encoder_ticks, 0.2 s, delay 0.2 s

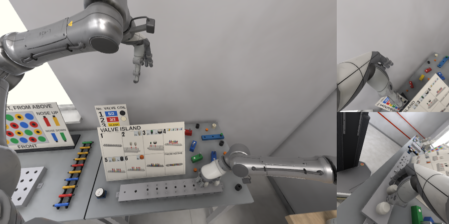R joints 54 54 -93 118 82 -36 -46, 419 -121 55, 2 -1 -100, -37 93 -1, 30, tips 15 28 134, 25 74 136, 7 74 135, -11 43 71. L joints 78 66 -46 133 73 -99 79, 571 184 539, 0 0 -100, -100 0 0, 104, tips 9 10 133, 25 -112 135, 6 -113 135, -11 -113 131. Torso joints 915. Base. Head 11 43. Camera 138 15 768, 71 13 -69, 18 -98 0
2668,2660,994,3393,2977,1641,1530,30,15,28,134,25,74,136,7,74,135,-11,43,71,2938,2797,1529,3561,2881,919,2951,104,9,10,133,25,-112,135,6,-113,135,-11,-113,131,915,0,0,2048,2168,2539

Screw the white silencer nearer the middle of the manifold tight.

2770,2518,988,3257,3241,1308,960,30,15,28,134,25,74,136,7,74,135,-11,43,71,2937,2798,1530,3561,2883,919,2951,104,9,10,133,25,-112,135,6,-113,135,-11,-113,131,914,0,0,2048,2168,2539
